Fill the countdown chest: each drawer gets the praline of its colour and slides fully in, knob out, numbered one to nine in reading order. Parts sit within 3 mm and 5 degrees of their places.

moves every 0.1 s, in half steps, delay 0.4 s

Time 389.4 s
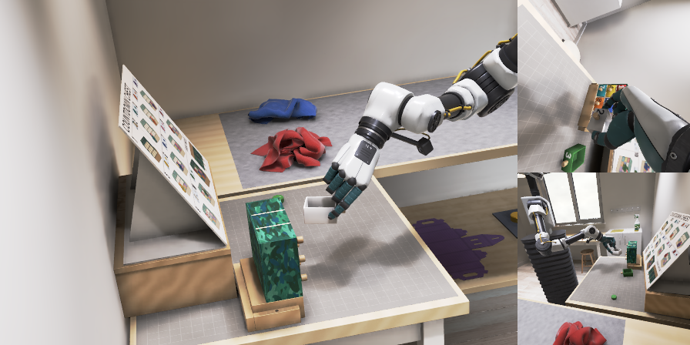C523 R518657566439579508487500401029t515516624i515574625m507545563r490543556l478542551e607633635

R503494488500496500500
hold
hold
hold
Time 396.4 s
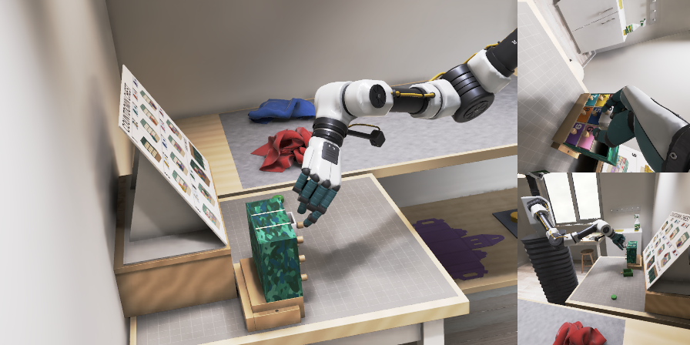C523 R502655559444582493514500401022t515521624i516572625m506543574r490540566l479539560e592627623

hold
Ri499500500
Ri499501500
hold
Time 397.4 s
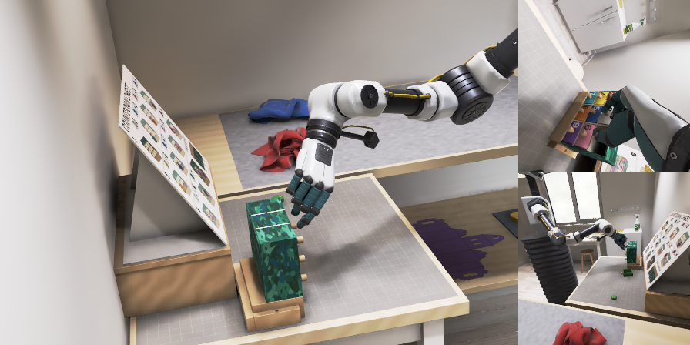C523 R500655559444582493514501401022t515521624i515572625m506543574r490540566l479539560e591626620

R512500544500524492500
R499506553501532490500i501500500
R491508560499536487500
R489510561499536487500
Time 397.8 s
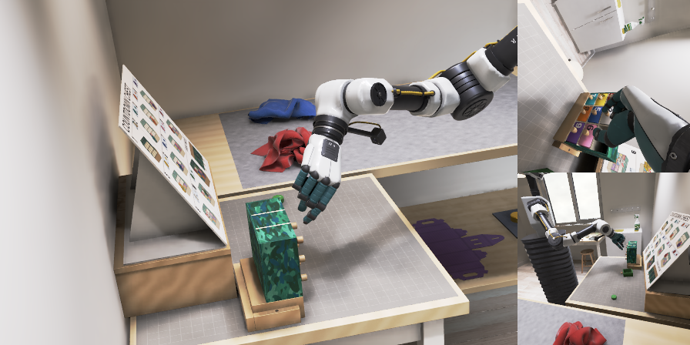C523 R504654562445584495509500400022t515521624i515573625m506543574r490540566l479539560e594626628

R488510563499536487500
R488510563497538487500
R488510563497538489500
R488510563497536489500i499500500
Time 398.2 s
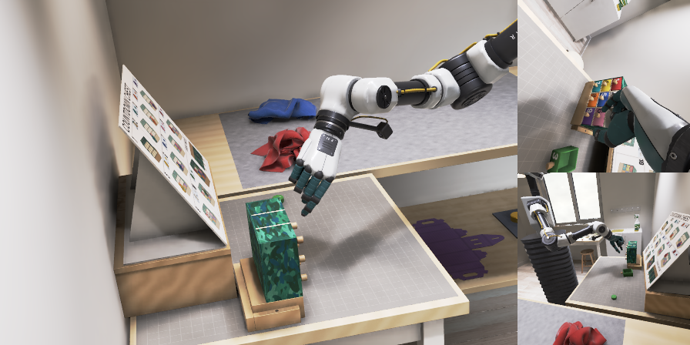C523 R503656574453588506485499401022t515521624i516573625m506543574r490540566l479539560e595622636

R488510565497536489500
R486510563494538490500
R488510563494538490500
R488510565494536490500
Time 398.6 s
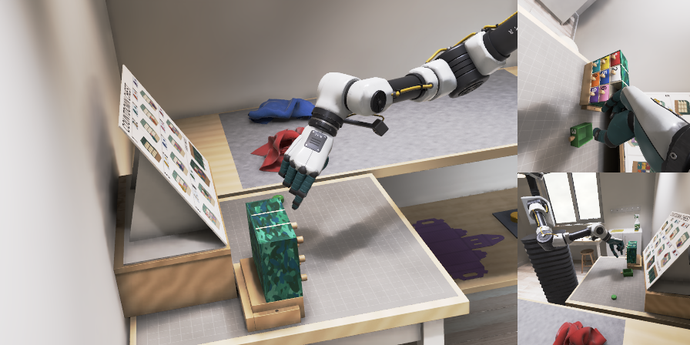C523 R500659588464592515460499408022t515521624i515573625m506543574r490540566l479539560e596618642

R488510565492536490500
R488510565492536492500
R488510563492536492500
R488510563491536494500
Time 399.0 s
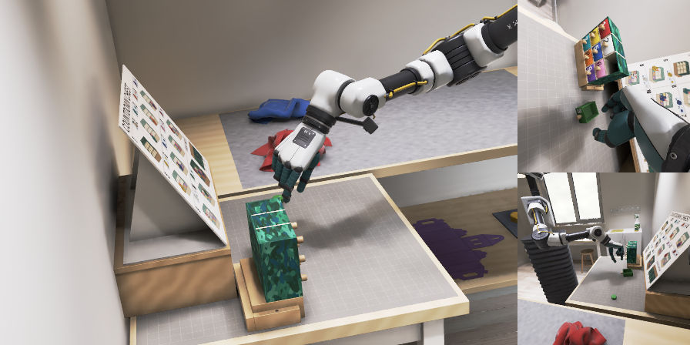C523 R497663603477595519435500424022t515521624i515573625m506543574r490540566l479539560e596614647

R488510565491538494500
R487510567491538494500
R490510565489536493500
R490512565489536495500
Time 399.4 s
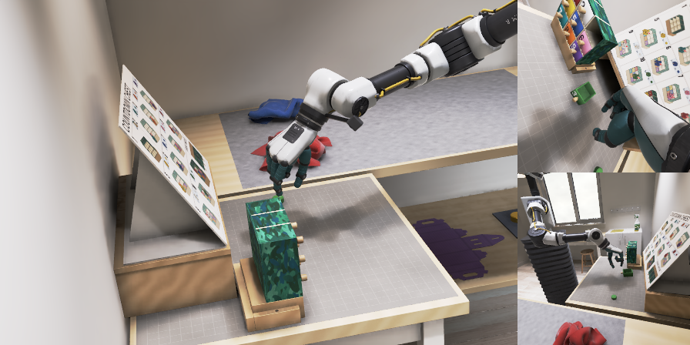C523 R495665615486597518419499441022t515521624i515573625m506543574r490540566l479539560e596610650

R490510565488536497500
R490510565488538497500
R490510565488538497500
R492510564490536498500
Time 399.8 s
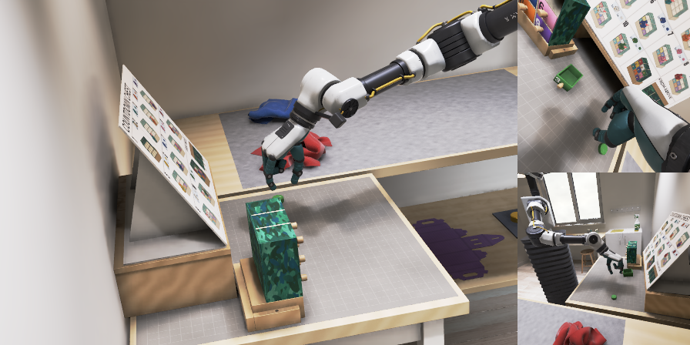C523 R493668629495599513407500464022t515521624i515573625m506543574r490540566l479539560e595608652

R493510562490534499500
R493506552492528500500
R495504536494520500500
R499500518498512501500
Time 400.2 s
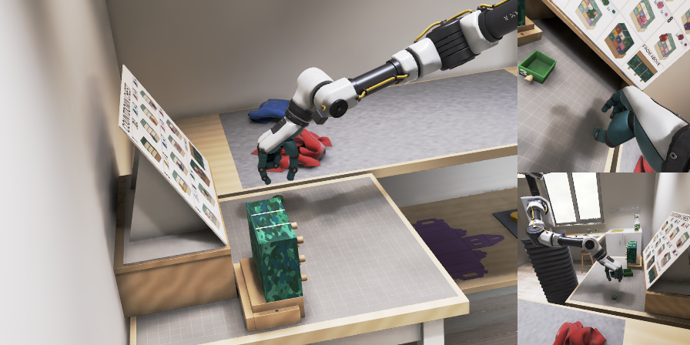C523 R490672644500600504400500493022t515521624i515573625m506543574r490540566l479539560e594607651

hold
hold
R504496499500500500500
R504496499
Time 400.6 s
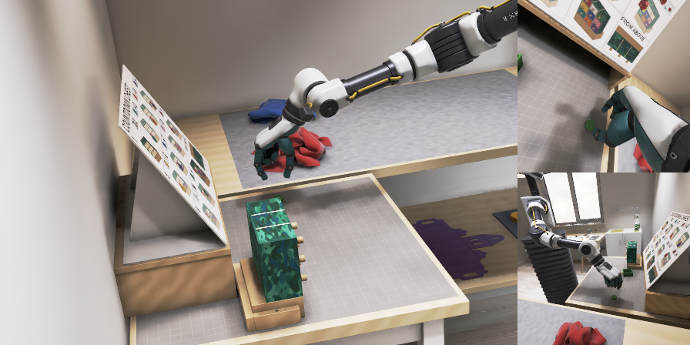C523 R489673651500600499400500506022t515521624i515573625m506543574r490540566l479539560e593608649

hold
hold
hold
R504494499
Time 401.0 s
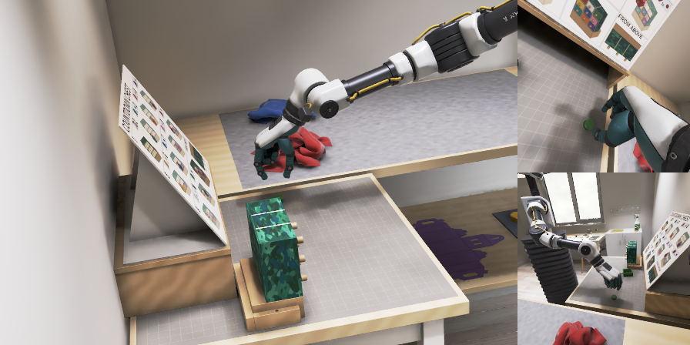C523 R489673651500600499400500506022t515521624i515573625m506543574r490540566l479539560e593608649

R504492499
hold
hold
R505496497
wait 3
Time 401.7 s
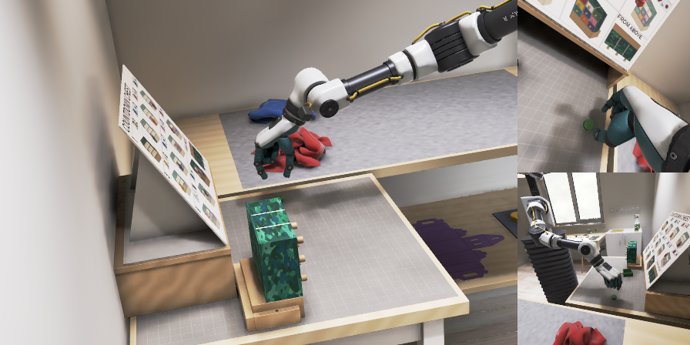C523 R489673651500600499400500506022t515521624i515573625m506543574r490540566l479539560e593608649

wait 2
R502508499
R502524499
R502544499
R502552499502500500500
R505548497
R505536497
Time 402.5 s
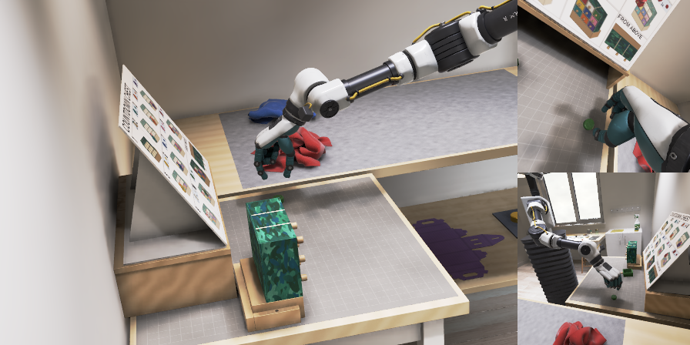C523 R489676651500600499400500506022t515521624i515573625m506543574r490540566l479539560e593610647

R504520499
R505512497
hold
hold
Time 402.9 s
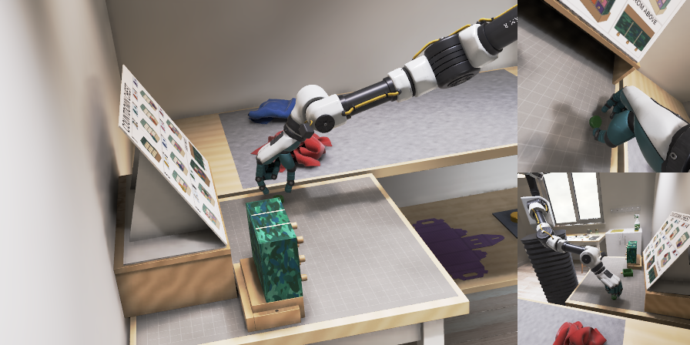C523 R489685651500600500400500506022t515521624i515573625m506543574r490540566l479539560e590615639

R505494497
Rt500505500i500495500
hold
Ri500495500
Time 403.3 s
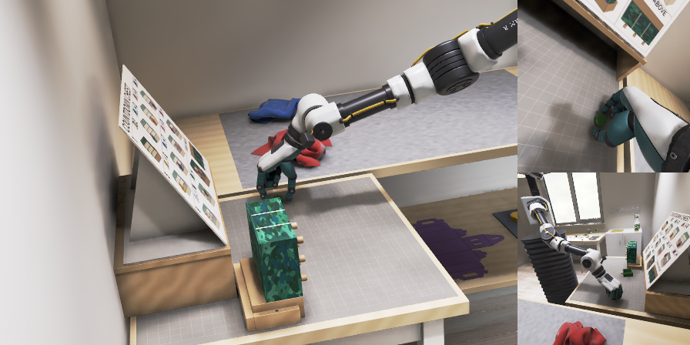C523 R489688651500600500400500506022t515521624i515573625m506543574r490540566l479539560e589616636

Rt500504500i500495500
Rt500504500i500495500
Ri500498500
Rt500503499i501496499m500500499r500500499l500500499
Ri501495499m500500497r500500497l500500498
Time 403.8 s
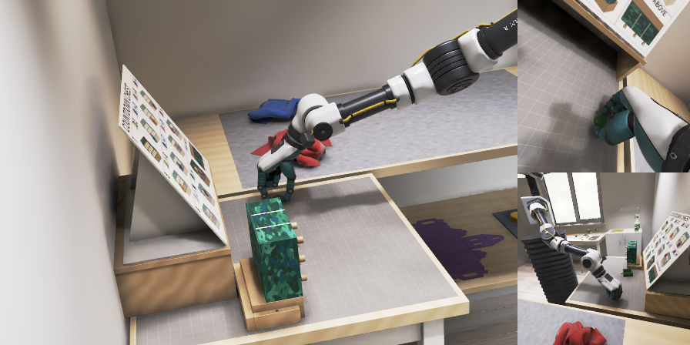C523 R489688651500600500400500506015t515526624i515568625m506543574r490540566l479539560e589616636

Rt500505499i501493499l500500497
Ri500494499m500500497r500500497
Ri500495499m500500497r500500497l500500498
hold
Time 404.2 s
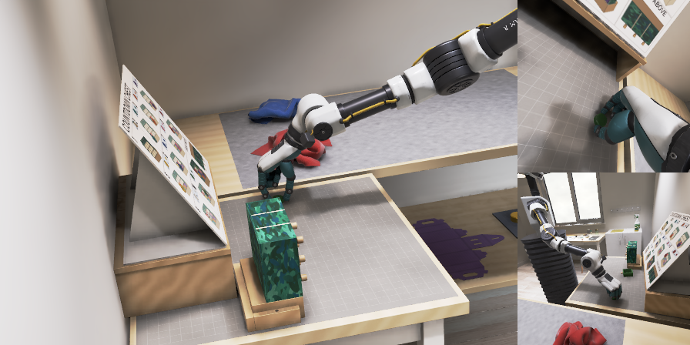C523 R489688651500600500400500506013t515527624i515566626m506543572r490540565l479539558e589616636

hold
R504486499m500500499r500501499l500501499
R506472500500502500500
R507450498
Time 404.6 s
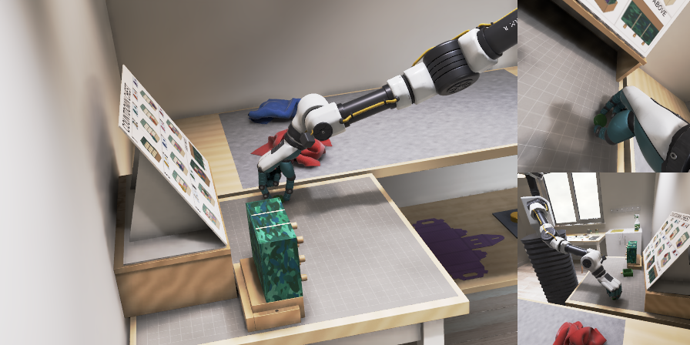C523 R489688651500600500400500506013t515527625i515566626m506543569r490540562l479539556e589616636

R507432489
R504432466500502500500
R501442440500506500500
R497464415500508500500
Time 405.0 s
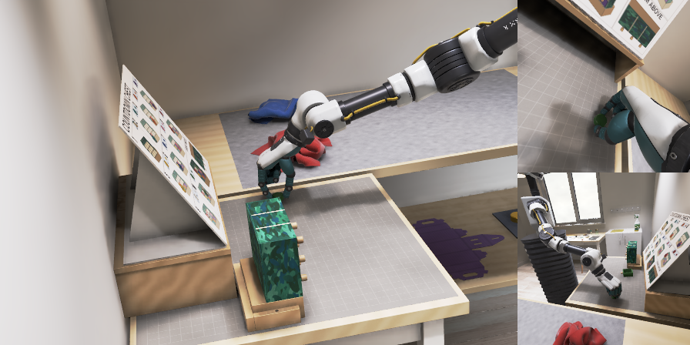C523 R489682650500600500400500507013t515527625i515566626m507543569r490541561l479540555e592615641

R494480393500508500500
R494492383500510500500
R493492381500510500500
R493492381500510500500
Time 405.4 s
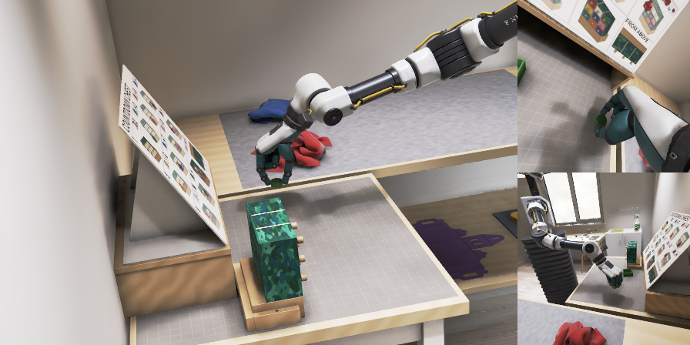C523 R488673640500600500401500510013t515527625i515566626m507543569r490541561l479540555e593613645

R494494383500510500500
R495494387500510500500
R495494396500508500500
R495494420500506500500
